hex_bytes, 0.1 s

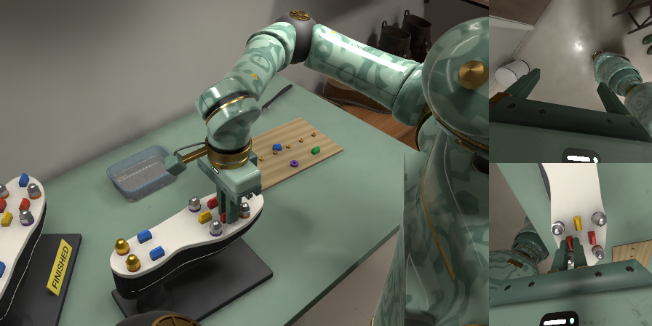R -14 607 572, 0 100 -1, -59 1 81, 11. L 42 487 -128, 0 100 0, 23 0 97, 110. Base. Camera 787, 1 66 75, 100 -2 0

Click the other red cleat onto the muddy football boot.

800800800800800800FFF800800800800800800000800800800
